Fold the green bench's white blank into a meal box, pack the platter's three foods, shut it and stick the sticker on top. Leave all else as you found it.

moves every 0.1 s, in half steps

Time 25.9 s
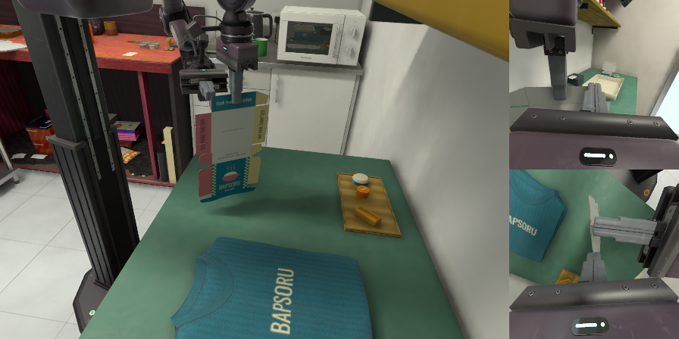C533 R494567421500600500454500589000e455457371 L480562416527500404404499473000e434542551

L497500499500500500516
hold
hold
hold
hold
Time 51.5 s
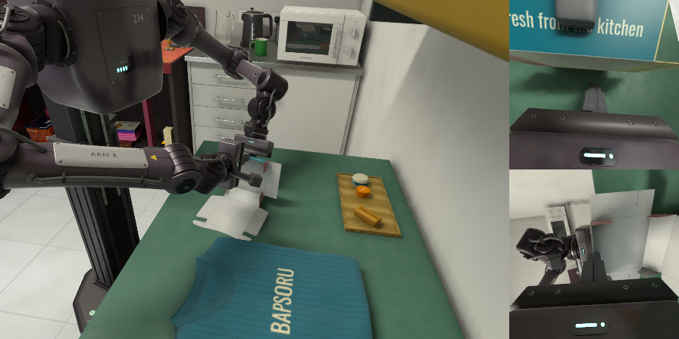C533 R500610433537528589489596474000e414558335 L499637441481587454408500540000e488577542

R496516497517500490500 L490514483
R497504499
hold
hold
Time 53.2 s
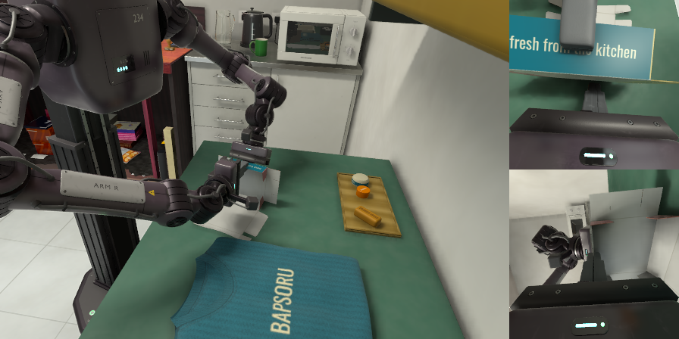C533 R500615432539509592496600491000e412566338 L498640438481587454408500540000e488579540

R495518496518500492500
R496514497513500495500 L499492507
R497506499505500497500 L499480519
L487466530
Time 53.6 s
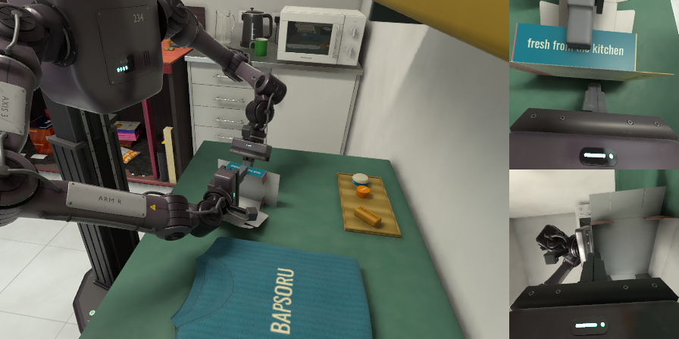C533 R500618431538499592501600501000e412572341 L498637441481587454408501540000e488578542

L459454537
L442450535
L443456530
L461468520
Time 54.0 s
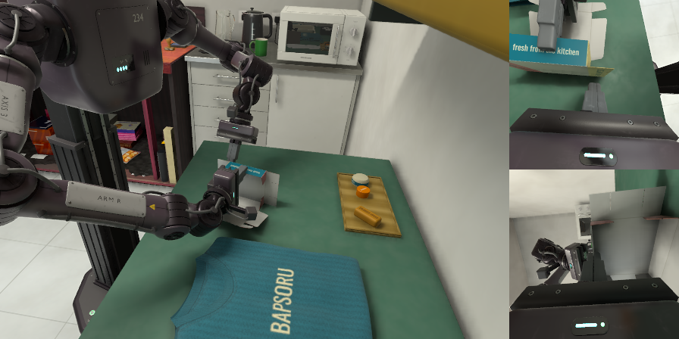C533 R499618431539499592501600501000e411572341 L487627448481587454408501540000e486572551

L482486508
hold
hold
hold
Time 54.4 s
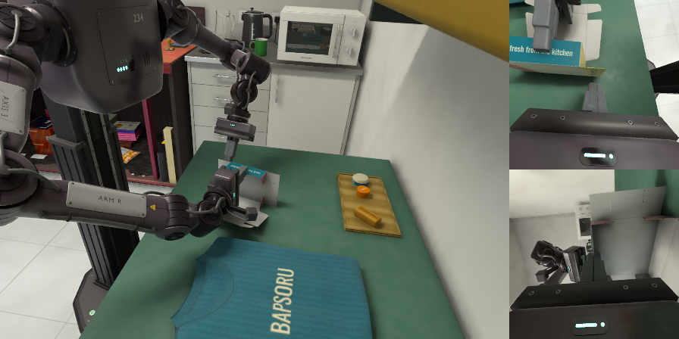C533 R500618431539499592500600501000e411572341 L487626448481587454408501540000e485571552

R494498497 L486482492500498500500e512492493
R493498492 L478468480500496500500e523488485
R494500494 L476476465500494500500e528496473
L480490456500492500500e529508461
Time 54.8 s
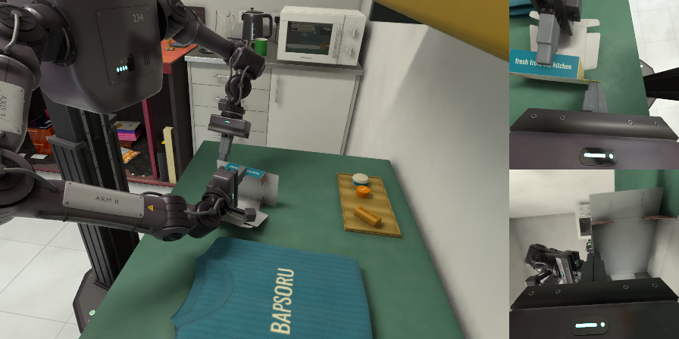C533 R499618430539499592500600501000e411571340 L483622444482587454407501537000e489569549

L491496455500486500500e521514460
L501498461500482500500
L509500475498488501500
L513500486498494501500
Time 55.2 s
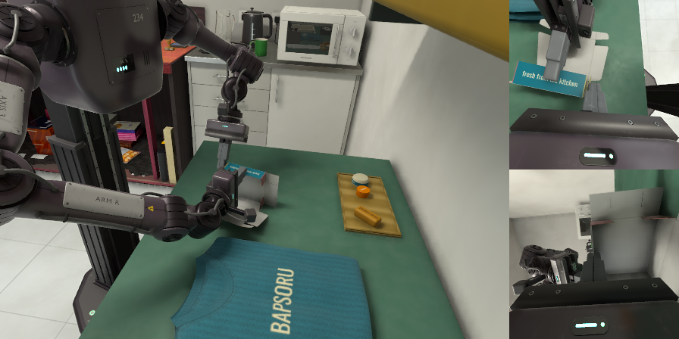C533 R499618430539499592500600501000e411571340 L483622436486587452404500528000e492572542

L510498494
L504498503500500500500
L502498520500506500500
L505498538499514498500
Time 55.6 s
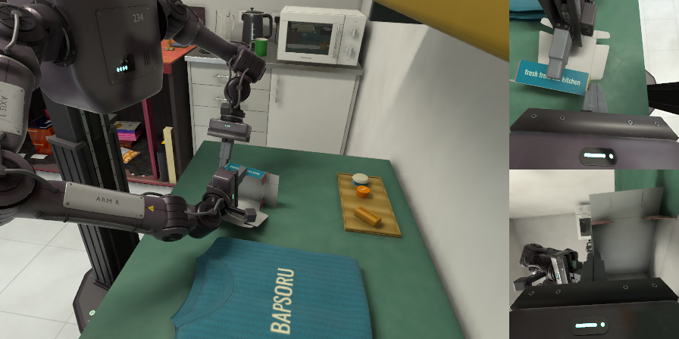C533 R499618430539499592500600501000e411571340 L485622438485587452405500530000e492571543

L530498545499518498500
L560500537500518500500
L585500508e526474485
L602500473e544474457
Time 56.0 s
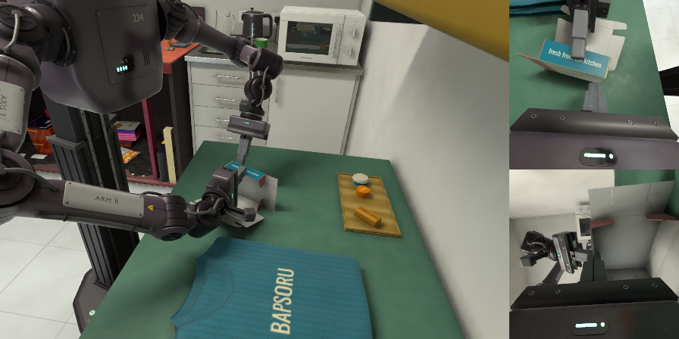C533 R499618430539499592501600501000e411571340 L496622443480586454408500539000e493566546

L598498454e548482439
L595498453e542488433
L584498453501502497500e541480431
L568498453501504497500e541466434
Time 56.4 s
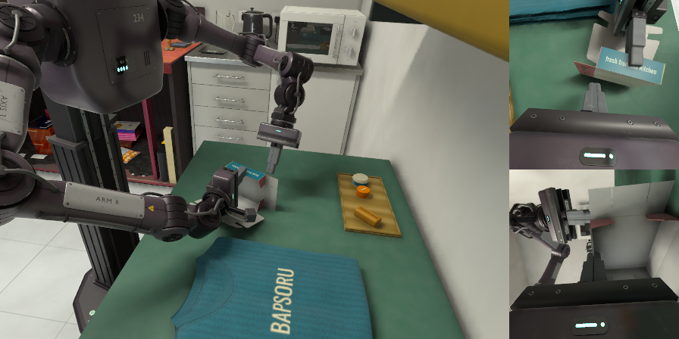C533 R499618430539499592501600501000e411571340 L517622433480587454408500540000e503562532

L531496453499506498500e531474441
L493498456500508500500
L471498466500512500500
L467498477499516498500e509494472
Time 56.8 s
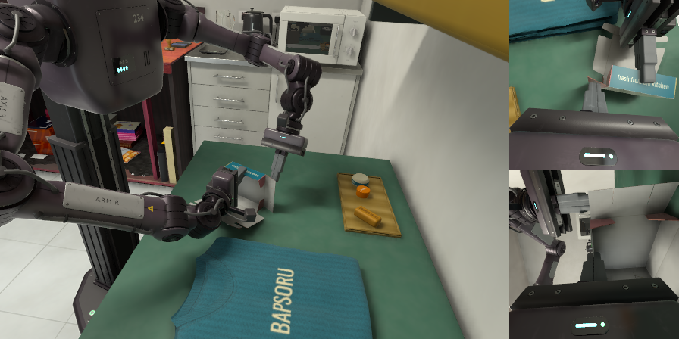C533 R499618430539499592501600501000e411571340 L519622423477587456411500546000e508559522

L469498490499512498500e508484489
L476498502500506500500
L485500506
L495500503
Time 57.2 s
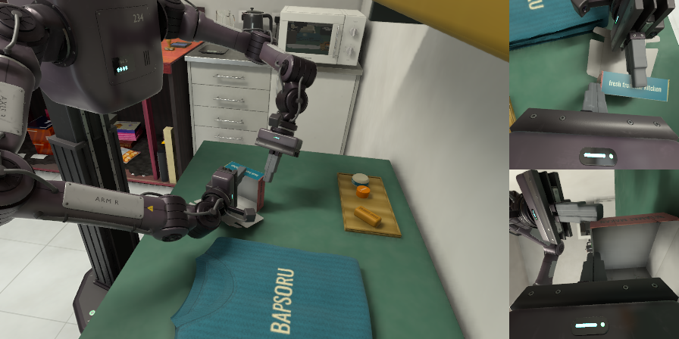C533 R499618430538499592500600501000e411571340 L515621422475587457414500551000e508556522

L506500503500496500500
L517500506500492500500
L525498507500488500500
L524498505500488500500
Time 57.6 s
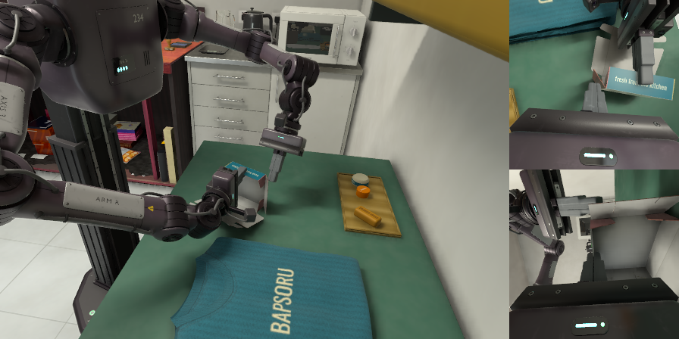C533 R499618430538499592500600501000e411571340 L519622423477587456411500546000e508556523

L514498504
hold
hold
hold
L495498491500512500500
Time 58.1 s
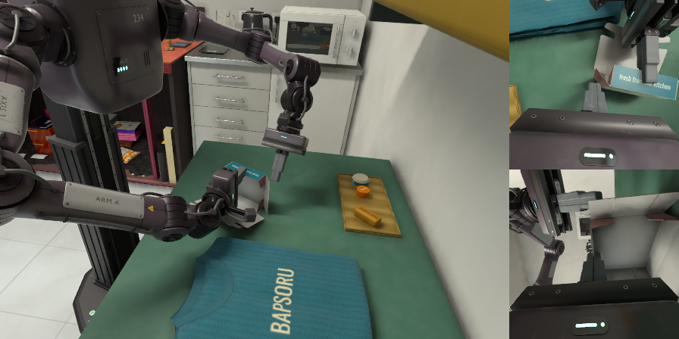C533 R499618430539499592500600501000e411571340 L520622423478587455410500544000e508556523

L492500482500524500500
L487500477500528500500e513480454
L480500481500526500500e514470460
L478496489500520500500
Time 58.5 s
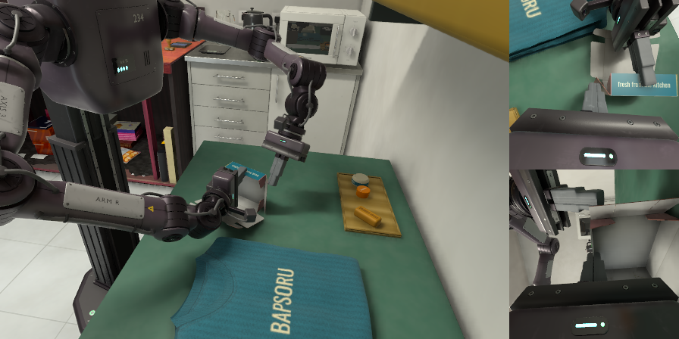C533 R499618430539499592501600501000e411571340 L518622419470587460420500561000e511552515

L474498499500514500500
L478498506
L482500508500504500500
L488498507
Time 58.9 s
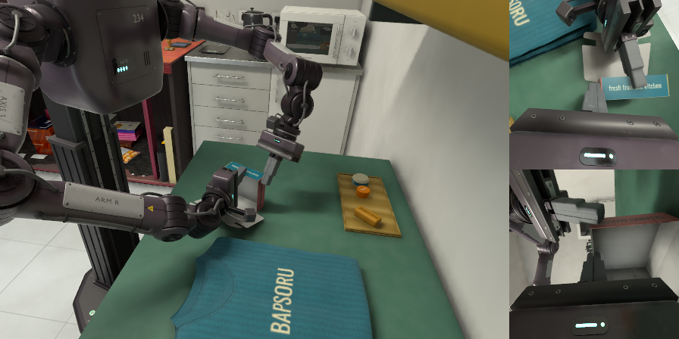C533 R499618430538499592500600501000e411571340 L513622419467587463425500566000e511552514

hold
hold
hold
L510498501500496500500
L522498502500490500500
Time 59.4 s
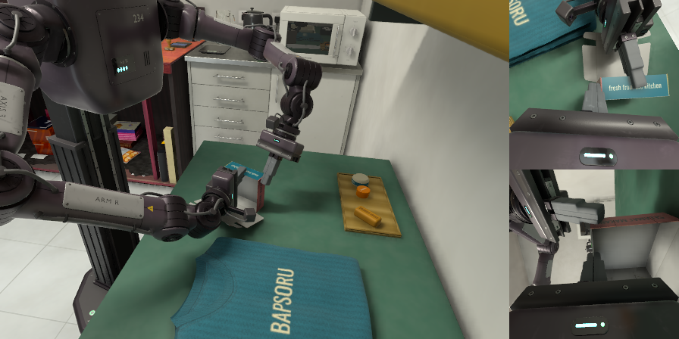C533 R499618430538499592501600501000e411571340 L514622419467587462424500565000e511552515

L526498501500488500500
L523500501500490500500
L514500501500494500500
hold
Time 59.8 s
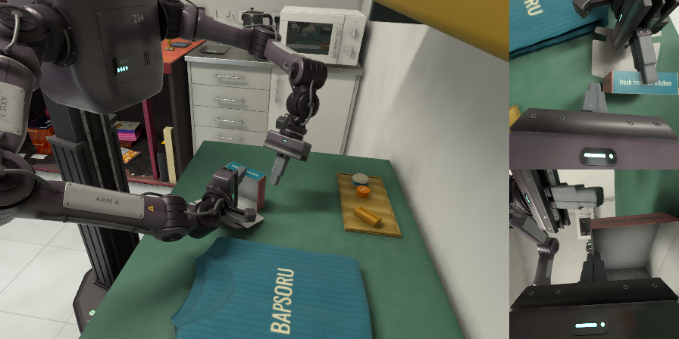C533 R499618430538499592500600501000e411571340 L519622419470587460420500560000e511552515

hold
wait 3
L497498502
hold
hold
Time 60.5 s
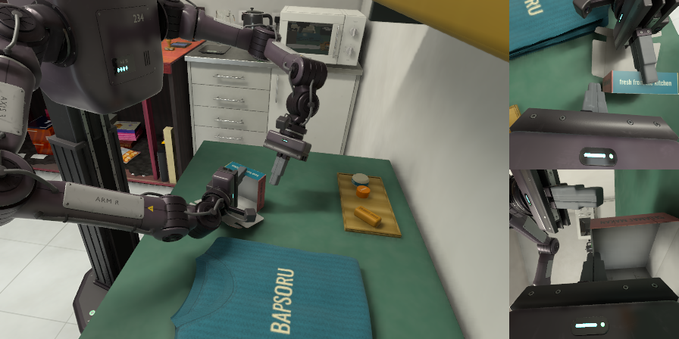C533 R499618430539499592501600501000e411571340 L519622419470587460420500560000e511552515

hold
L508498518500496500500
L515498540498492501510
L512502562496488500507
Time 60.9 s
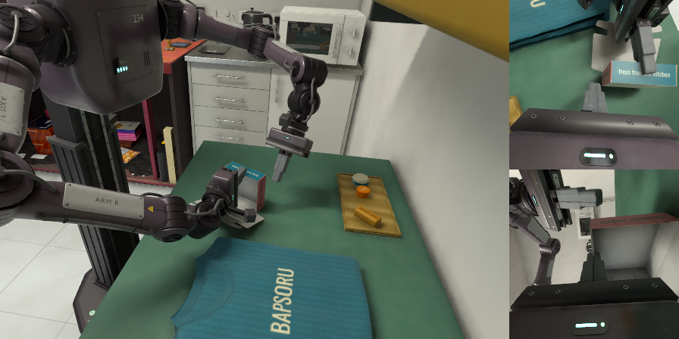C533 R499618430538499592501600501000e411571340 L521622425471586458417500556000e510552519

R499498503498500501500 L501508580492486502510
R503494510491500505500 L484516587490486506500
R511490519482500513500 L472520585490486506516
R518492529470500519500 L468522582490486506500
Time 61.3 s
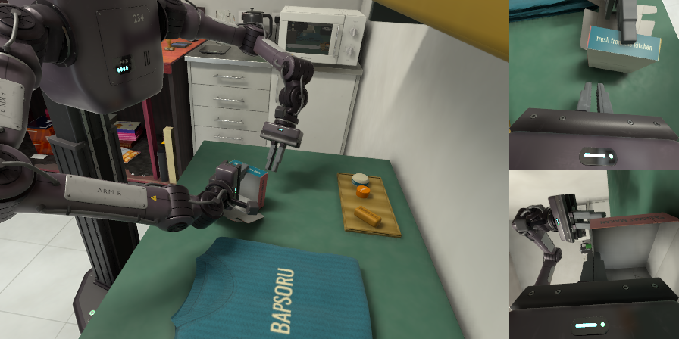C533 R500617432538507592496600494000e412569339 L518625441474583450412501548009e502554541

R520496535457498526500e554444495 L469522579488486507511
R518502536450494530500 L472520573488486507500
R517510530449492531500 L477516561491490505500
R511518524450490530500 L485508534495494503500
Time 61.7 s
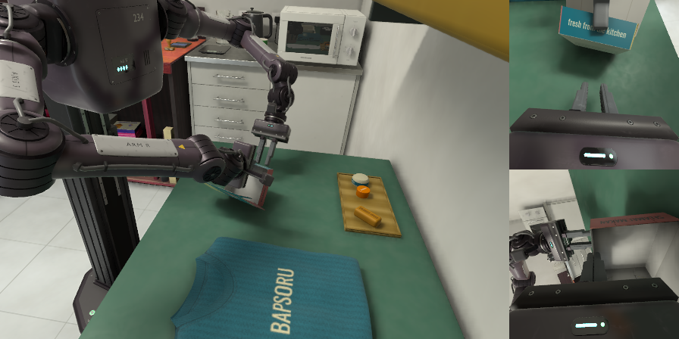C533 R505618440529546584476588460000e426557340 L513629457475577441408500539020e490551557

R507522517450490530500
R502528508449492528500e593442556
R497532504448492527500e592444570
R493538499447490525500
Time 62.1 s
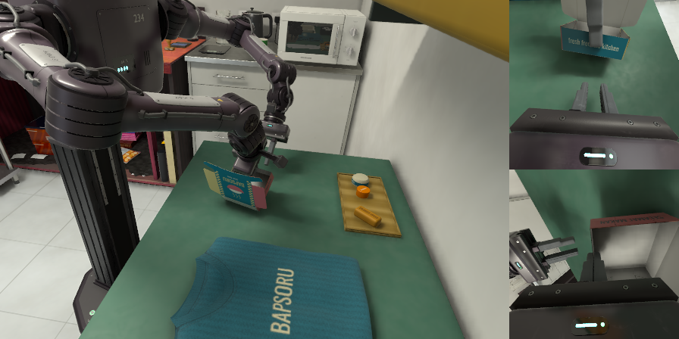C533 R506624442511578561463560429000e445545352 L512630458475576440408500538020e489551559

R488544495447490525500e579478596
R484548488447490525500e570490605
R481550483449492524500e557488610
R482546480453494519500
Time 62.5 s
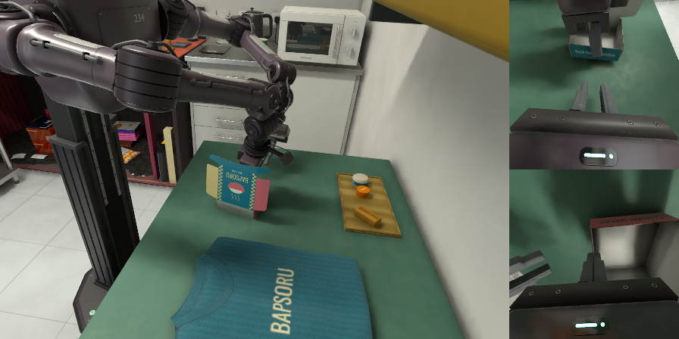C533 R503636439489597522462516409000e460541373 L512630458475576440408500538020e489551559

R484538479460496515500 L497498499
R489522485477498508500
R494508494494500501516
hold
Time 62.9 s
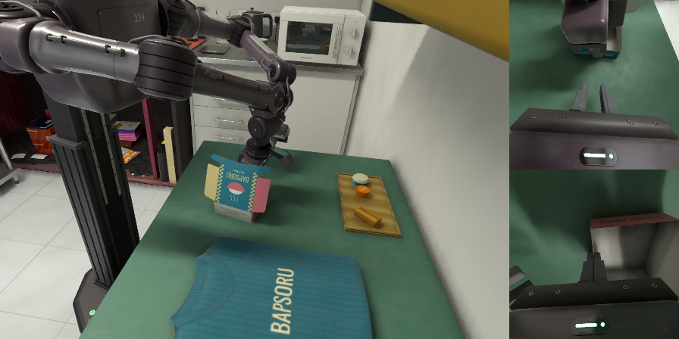C533 R502640437483598508462501408000e464541385 L512630459475576440408500538020e489551559

hold
hold
R498502501
hold
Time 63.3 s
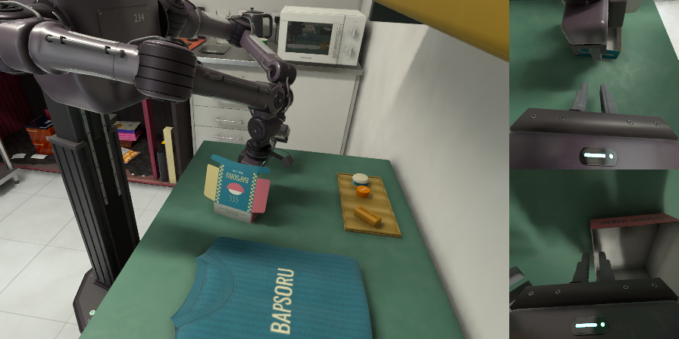C533 R502641437483598508462501408016e464541385 L512630458475576440408500538020e489551558

R497496499499500498500
R499478498491500489500
R502458499483500482500
R503434501485500481500
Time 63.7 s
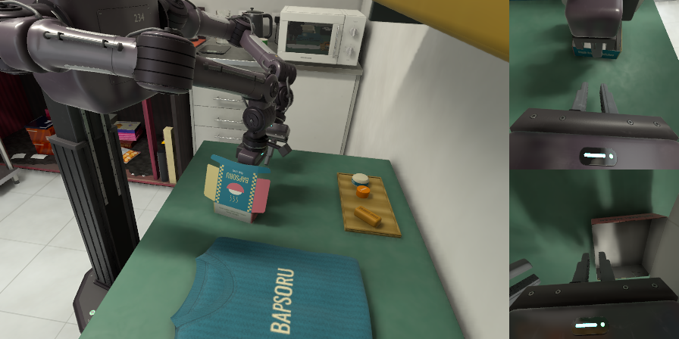C533 R503635437492600500462497408016e464537385 L512630458475576440408500538020e489551559

R503414501490500483500e496480481
R503394494502500487500e487484457 Le506500494
R505382484514500492500e479466443
R506376474518500492500e471446436
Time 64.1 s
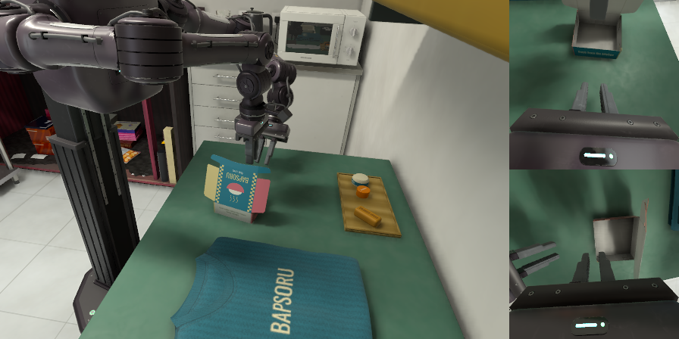C533 R504614436501600502462502408016e461530376 L512630458475576440408500538020e489550558

R506382467517500493504e465432442
R517416445510500497500e466424460
R527456421503500501506e468428476
R528488420497500502500e479450491
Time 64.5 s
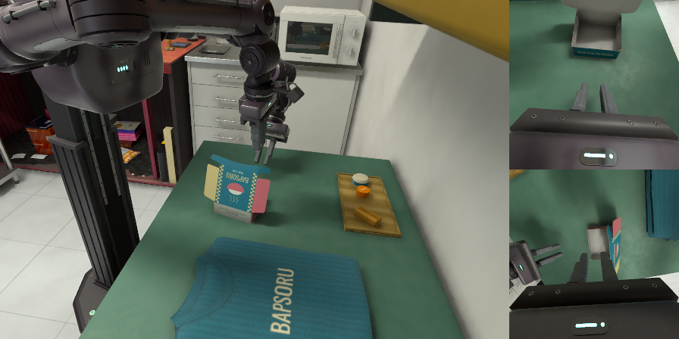C533 R508596424504599510462510408022e454515366 L512630458475576440408500538020e489550559

R521504435495500503500e490468503
R509506463e500484509
hold
hold
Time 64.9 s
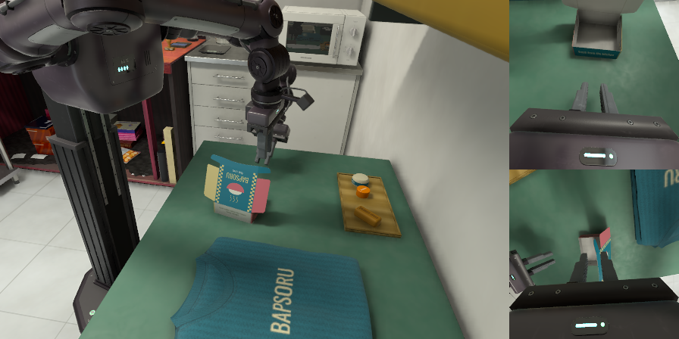C533 R511597415502600507462508408022e452510366 L512630458475576440408500538020e489550559

hold
hold
hold
R496500497
L498498497
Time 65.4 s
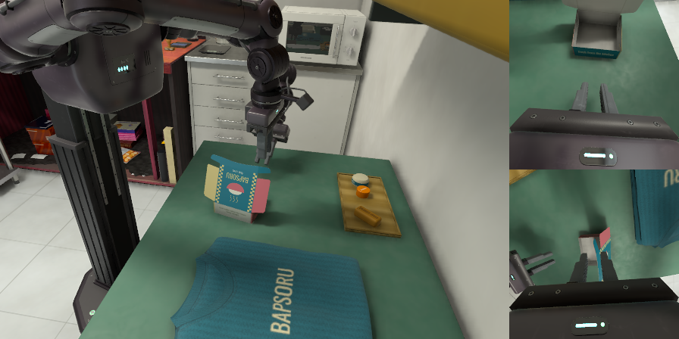C533 R511597415502600507462508408022e452510365 L512630458475576440408500538020e489550559

hold
hold
hold
R497510499486498503500 L476500477
R498520501474498507504e534488573 L451500454
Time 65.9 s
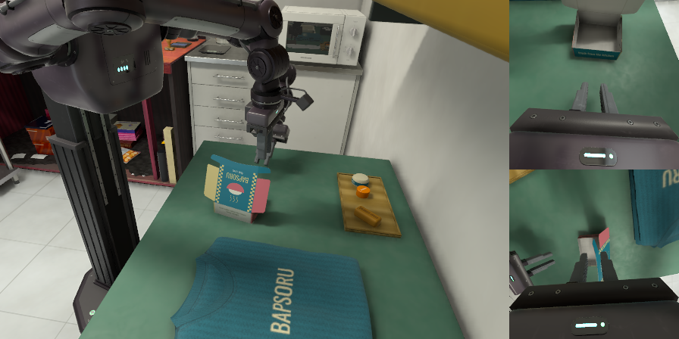C533 R511597415502600506462506408022e453510368 L512630458476577441407500538020e490551558

R498522501468500509500e533478592 L436500439
R499518498468500509505e529482596 L431500433
R499518498470500508500e527498593 L426500429
R498520497472500507500 L429502430
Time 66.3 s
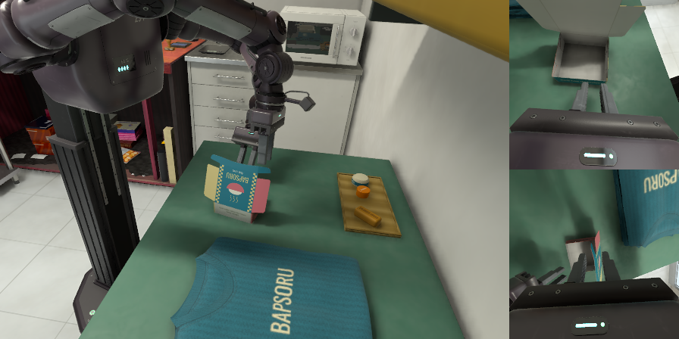C533 R512602415495598483463482409027e460507388 L498630444475576440408500538020e493556552

R495522496478498506500 L437506432
R495524496487498505500 L446512436
R495524491494500501500 L461518444
R494526490 L474524453
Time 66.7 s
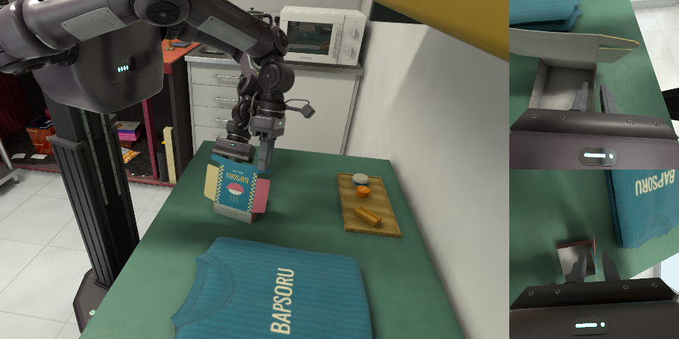C533 R512607414491595469465468412027e462511396 L485632430475577441408500538020e497564542

R494526490500500500497 L482528464
R495526491 L487528473e507518471
R495526491 L490526478e506514474
R493524492500500500476 L491522480499500498480e503514477
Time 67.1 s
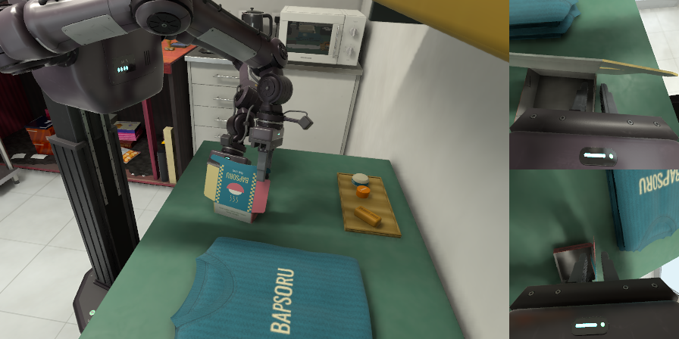C533 R511614412491594468465467412024e463514395 L482639421475577441408500538020e498569536

R494512494 L493512488
L495502496
hold
hold
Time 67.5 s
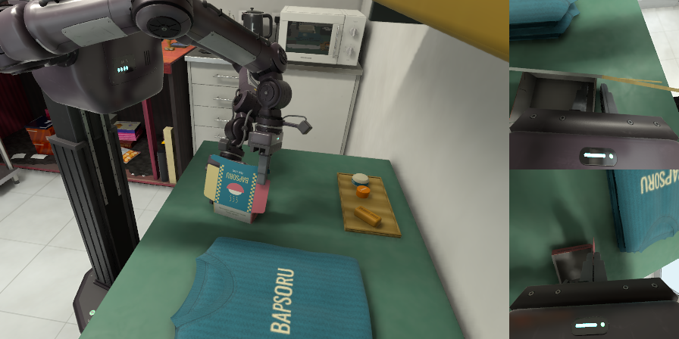C533 R511616411491594468465467412000e464515395 L481641420476576440408501538020e498570534

R497500499
hold
hold
hold
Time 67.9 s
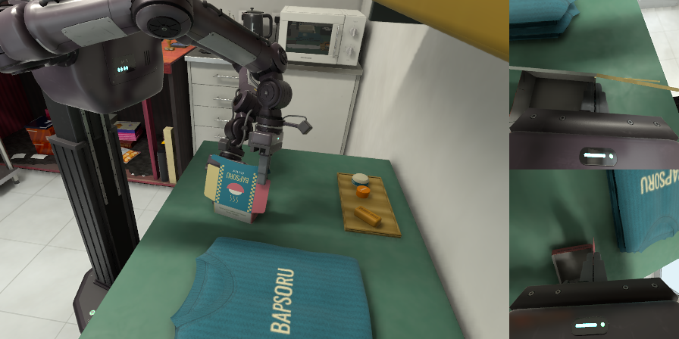C533 R511616411491594468465467412000e464515395 L481641420476576440408501538001e498570534

hold
R496500497502500499500
R494498494507500496500
R493496488515500494500
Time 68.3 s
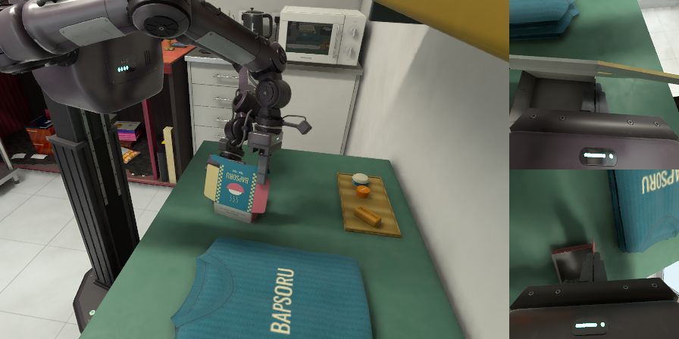C533 R511616411492595470464469412000e463515392 L481641420476576440408501538000e498570534

R488496479526500490500
R485496474535500485500
R485496469540500485500e445514366
R485498469540500485500
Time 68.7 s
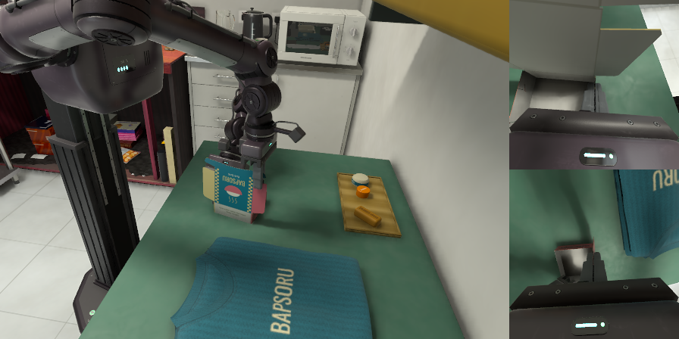C533 R509615406502600494463495407000e454514368 L481641420476577440408501538000e498570534

R487500477530500488500
R490500487519500494500
R495500496510500497500
hold
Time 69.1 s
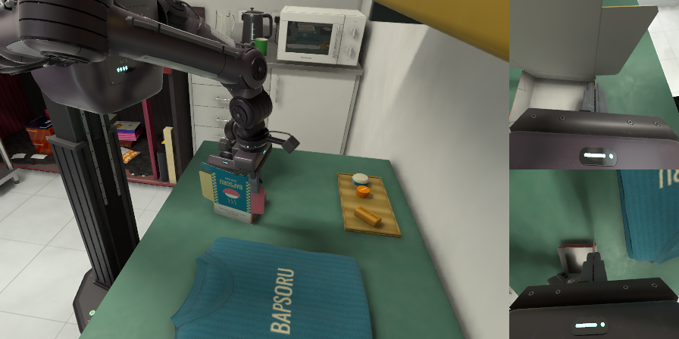C533 R507615402509599511463513408000e445517354 L481641420476577440408501538000e498570534

hold
hold
L497500499500500500514
hold
hold
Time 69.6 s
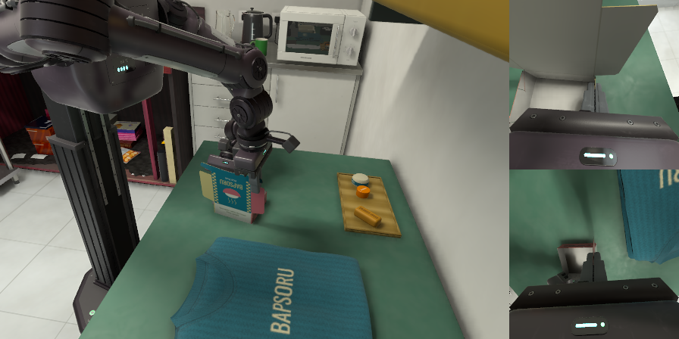C533 R507615402509599510463513408000e445517354 L481641420476576440408501538000e498570535

hold
L498498501
hold
L499496503
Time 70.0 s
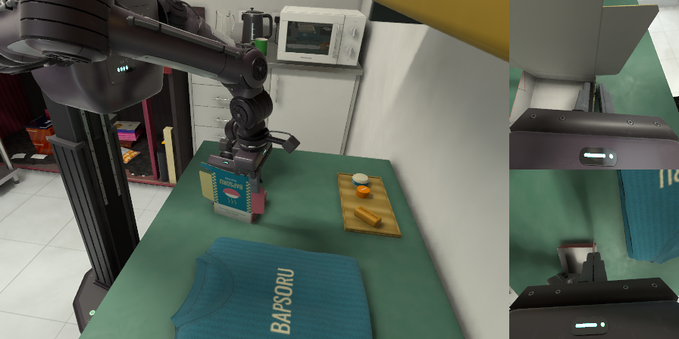C533 R507615402509599510463513408000e445517354 L481641420476576440408500538014e498570535

L502482512
L509466525
L511458533
L514460529501500502503
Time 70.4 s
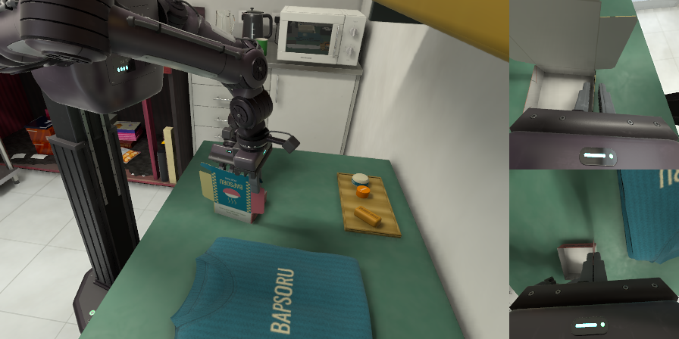C533 R507615402509599510463513408000e445517354 L484634426476577440408500538014e497566540

L532472507504500500500
L555486483505500497506
L571492467505502497500
L582492463508500498500
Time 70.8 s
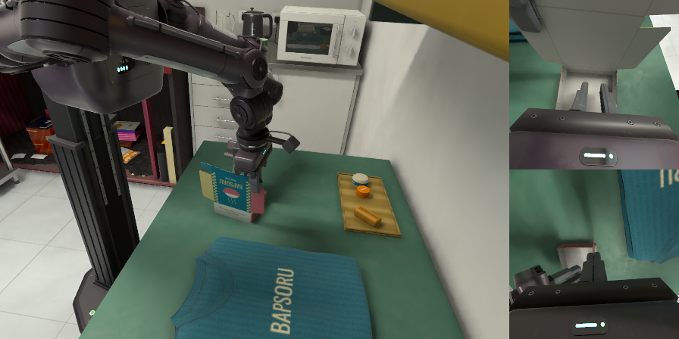C533 R507615402509599511463513408000e446517354 L497631422476579443408500539020e501564535

L581492464510500497500
L568498466507500496500
L539512471
L508526477e508504466
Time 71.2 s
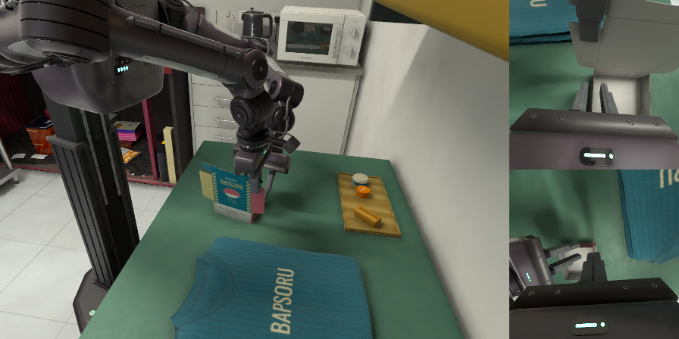C533 R507615402509599511463513408000e445517354 L509632415478582447408500538020e505563524

L491530480
L489530481
L489532481
L490528483502500499480
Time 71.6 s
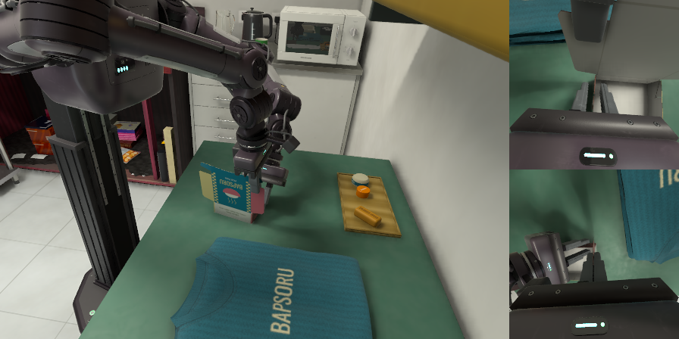C533 R507615402509599511463513408000e445517354 L507639410478582447408500538020e505566519

L494516490
L496504497
hold
hold
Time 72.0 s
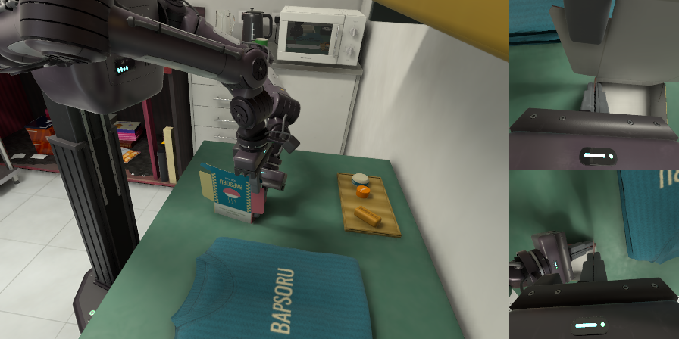C533 R507615402509599511463513408000e445517354 L507641409478582447408500538000e505566517

hold
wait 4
L497498499499500498514
hold
hold
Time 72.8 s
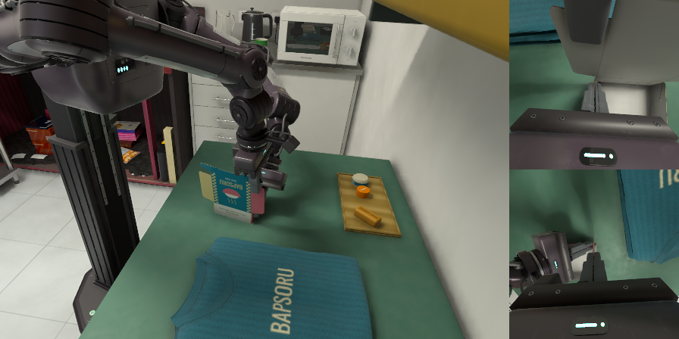C533 R507615402509599510463513408000e445517354 L507641409478582447408500538000e505567517

hold
hold
hold
L499496503
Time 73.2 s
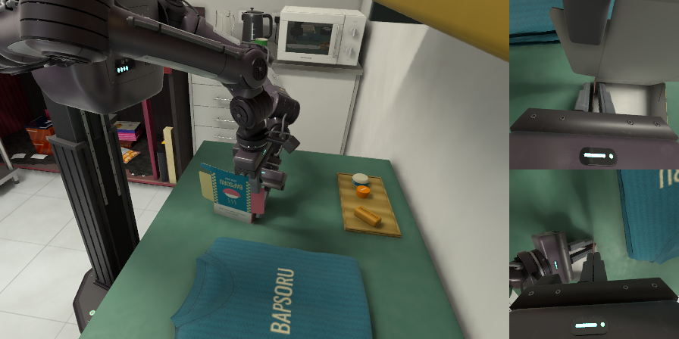C533 R507615402509599510463513408000e445517354 L507641409478582447408500538014e505567517

L503480514
L509462525
L511452533
L518450536500498500506
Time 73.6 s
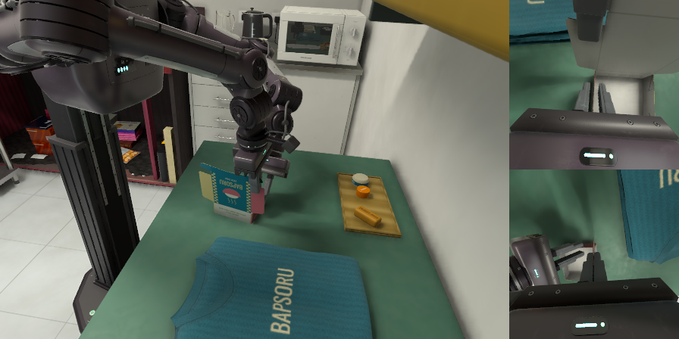C533 R507615402509599511463513408000e445517354 L509633415479582447408501538014e506563522

L544460542498486501500
L572476547498472501514
L591490552496462500500
L601498553495458498521
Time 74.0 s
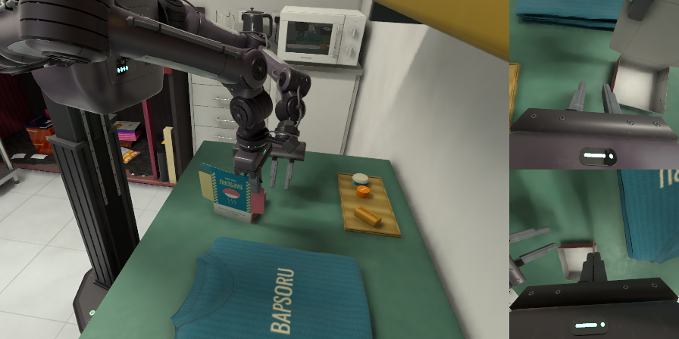C533 R507615402509599511463513408000e445517354 L526628426491581442401501516034e504560533

L603500552497458499500
L605500551497458499508
L605500551495456498500e493492520
L604500554496456497508
